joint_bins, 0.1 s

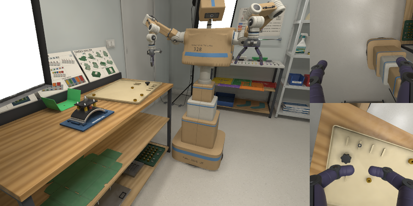R joints -26 126 26 126 -65 21 126, 301 -403 194, 0 0 -100, 94 35 0, 23, tips 0 -20 130, 0 20 130. L joints 143 35 -134 100 -74 38 -126, 389 332 284, 0 0 -100, 0 -100 0, 126, tips 0 75 146, 0 -74 147. Torso joints 502. Base. Camera 1686 297 485, -83 -41 -38, -44 90 -2

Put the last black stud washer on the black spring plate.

121 127 127 128 132 121 128 46 128 128 128 128 128 128 128 128 128 128 128 128 128 255 128 128 128 128 128 128 128 128 128 128
